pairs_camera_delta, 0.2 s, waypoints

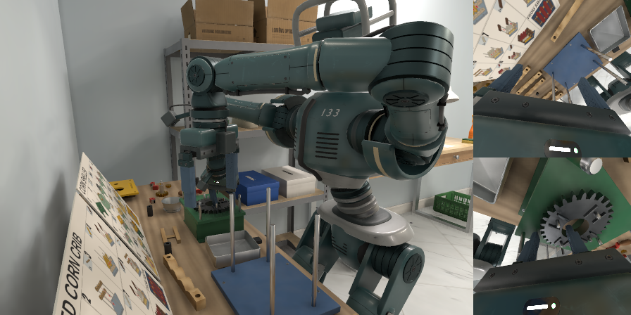R -41 151 995, 11 84 53, -95 -8 31, 52. L -45 62 568, 1 97 22, 57 -19 80, 110. Base. Camera 455, -2 -98 -22

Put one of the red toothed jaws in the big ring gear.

R: position x=+0 y=-28 z=-7 | L: position x=+0 y=+0 z=+0 | base forward=+0 left=+0 turn_left=+0.0
